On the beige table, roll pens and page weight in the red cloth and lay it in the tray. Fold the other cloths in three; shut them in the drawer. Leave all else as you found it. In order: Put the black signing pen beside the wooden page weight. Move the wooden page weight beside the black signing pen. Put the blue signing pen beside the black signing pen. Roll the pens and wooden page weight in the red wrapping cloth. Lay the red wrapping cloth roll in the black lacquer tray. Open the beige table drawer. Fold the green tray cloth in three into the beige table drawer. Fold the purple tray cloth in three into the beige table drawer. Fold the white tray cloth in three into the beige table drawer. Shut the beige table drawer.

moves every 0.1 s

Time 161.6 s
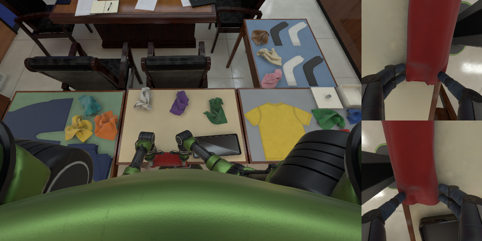C569 R505754283500600500500500600065t500459645i512541647m488541647e556655246 L454754282500600500500500400063t500541645i512460646m488460646e442652227 E500569

Rt500512499i500491499m500491499 Lt500488498i500509499m500509499
Rt500516497i500488498m500488498 Lt500484498i500512499m500512499
R499500499t500514497i500488498m500488498 Lt500486498i500511499m500512499
Ri500492499m500492499 Lt500492499
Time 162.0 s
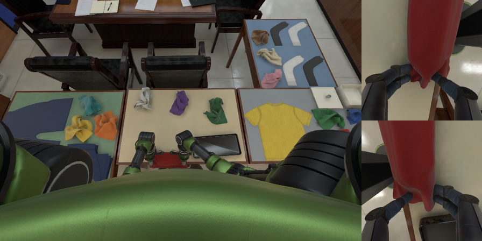C569 R505754282500600500500500600037t500475643i512529645m488529645e556655246 L454754282500600500500500400036t500525643i512472646m488472645e442652228 E500569

Rt500501500i500498500m500498500 L501500499t500499500i500502500m500502500
R500500500t500493502i500504501m500504501 Lt500507502i500496501m500496501
R500500500t500489503i500507502m500507502 Lt500511502i500493501m500492501
Rt500490502i500506501 Lm500493501
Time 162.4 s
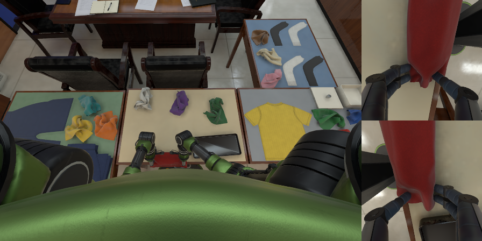C569 R505754283500600500500500600047t500468645i512532646m488532646e556655246 L454754282500600500500500400045t500531645i512469646m488469646e441653228 E500569

Rm500504501 Lt500507501
Rt500496501i500502500m500502500 L500500499t500505501
Lt500504501
Rt500499500m500499500 Lt500501500
